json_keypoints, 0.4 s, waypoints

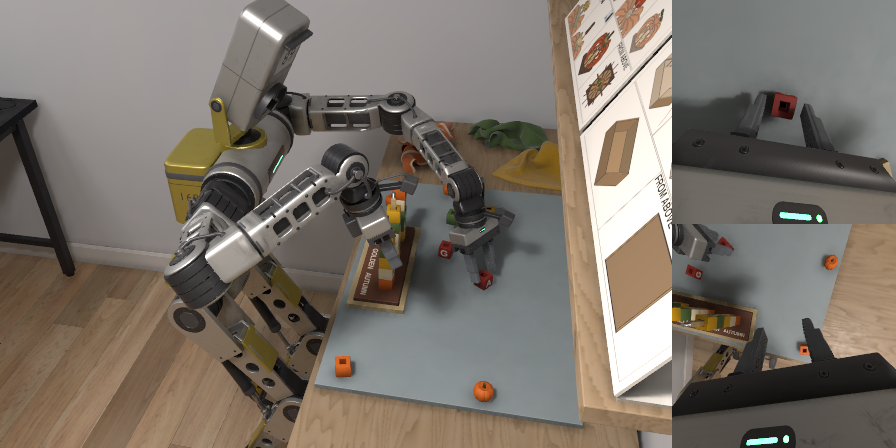R 409 -276 275, 34 16 -93, 42 -91 -1, 47. L 581 -30 50, 28 -20 -94, -58 -82 0, 47. Base. Camera 549 -1208 1027, -20 78 -59, 97 22 -4
{"right": {"points": [368.2, -294.9, 386.5, 394.6, -245.2, 275.4, 422.7, -306.1, 275.0]}, "left": {"points": [547.2, -6.3, 162.6, 561.5, -57.2, 49.8, 600.1, -2.8, 49.9]}, "base": [0.0, 0.0, 0.000]}

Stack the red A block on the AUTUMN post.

{"right": {"points": [368.4, -294.7, 386.5, 394.9, -245.0, 275.3, 422.9, -305.9, 275.0]}, "left": {"points": [548.3, -7.3, 146.6, 562.6, -58.1, 33.7, 601.3, -3.7, 33.9]}}
